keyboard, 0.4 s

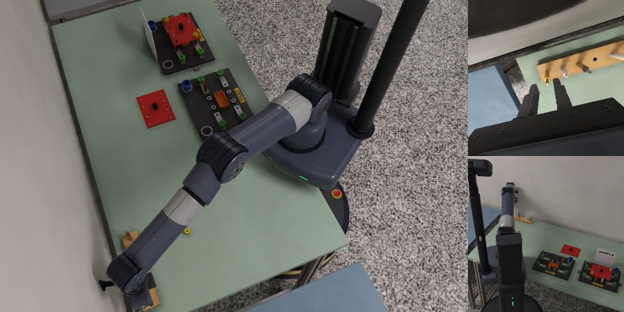R -251 1212 262, -1 100 -1, -39 0 92, 28. Base. Camera 2134, 0 87 50, 100 1 0

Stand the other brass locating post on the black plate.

> d3 f37 w3 x8
